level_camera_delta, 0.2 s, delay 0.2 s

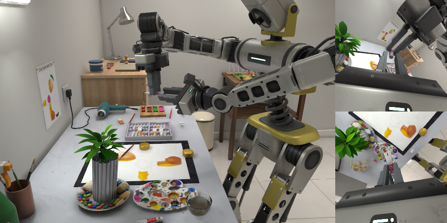R -41 225 835, 7 100 -5, 60 0 80, 13. L -9 230 811, -79 9 60, 50 -47 73, 22. Base. Camera 572, 0 34 94, 100 0 0

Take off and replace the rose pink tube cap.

R500500500500500500496 L500500500500500500488 B500500500
